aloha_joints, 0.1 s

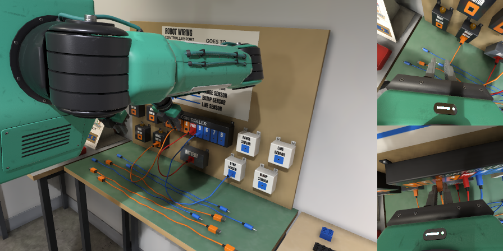R joints 87 6 -109 90 -130 72 -83, 645 71 999, 57 -1 -82, -1 -100 1, 15. L joints 89 48 -123 129 -149 78 -64, 509 243 974, 56 18 -81, 30 -95 0, 22. Torso joints 761. Base. Camera -146 -589 1385, 75 57 -35, 62 -79 5
[1.554, 0.838, -2.141, 2.259, -2.605, 1.369, -1.120, 0.20, 1.520, 0.107, -1.897, 1.564, -2.262, 1.254, -1.450, 0.13, 0.761, 0.000, 0.000, 0.000]

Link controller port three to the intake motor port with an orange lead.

[1.554, 0.837, -2.141, 2.259, -2.605, 1.370, -1.120, 0.20, 1.521, 0.108, -1.897, 1.566, -2.262, 1.256, -1.449, 0.26, 0.761, 0.000, 0.000, 0.000]
